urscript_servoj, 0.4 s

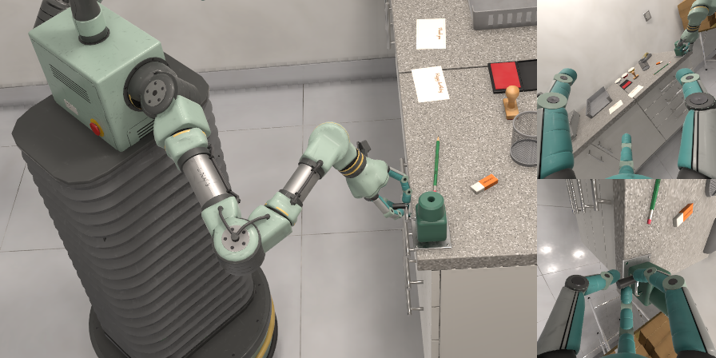R joints -54 60 63 127 -161 102 -130, 282 -628 926, 38 -41 -83, 17 -85 50, 21, tips 0 -19 146, 18 10 146, -15 8 145. L joints 48 48 -29 143 -119 50 -90, 401 47 1168, 38 -92 -7, -93 -38 -6, 142, tips 0 82 147, 71 -41 147, -71 -41 147. Torso joints 341. Camera -648 -1492 2384, 40 56 -72, 72 -68 -13
servoj([-0.9444, 1.0470, 1.1010, 2.2151, -2.8107, 1.7862, -2.2752]) # right
rq_move(217) # right
set_thumb([0.000, -0.019, 0.146]) # right
set_index([0.018, 0.010, 0.146]) # right
set_middle([-0.015, 0.008, 0.145]) # right
servoj([0.8464, 0.8408, -0.5010, 2.4949, -2.0787, 0.8809, -1.5739]) # left
rq_move(0) # left
set_thumb([0.000, 0.082, 0.147]) # left
set_index([0.071, -0.041, 0.147]) # left
set_middle([-0.071, -0.041, 0.147]) # left
set_torso([0.341])

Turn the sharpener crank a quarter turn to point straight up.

servoj([-0.9388, 1.0362, 1.1115, 2.2117, -2.7960, 1.7828, -2.2831]) # right
rq_move(250) # right
set_thumb([0.000, -0.013, 0.145]) # right
set_index([0.011, 0.007, 0.144]) # right
set_middle([-0.011, 0.006, 0.145]) # right
servoj([0.8471, 0.8400, -0.5013, 2.4962, -2.0807, 0.8820, -1.5722]) # left
